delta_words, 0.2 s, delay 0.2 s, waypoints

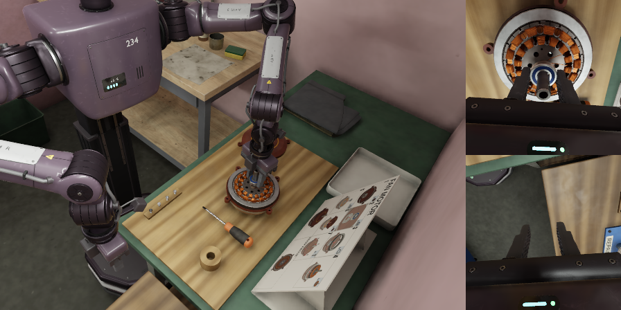R -219 751 367, 0 100 0, 70 0 -71, 39. L 137 815 685, 0 100 0, 64 0 -77, 38. Base. Camera 924, 6 72 69, 100 -8 0

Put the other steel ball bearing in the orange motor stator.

R right 0 tipaway 0 L right 0 tipaway 0 open 10 B500500500
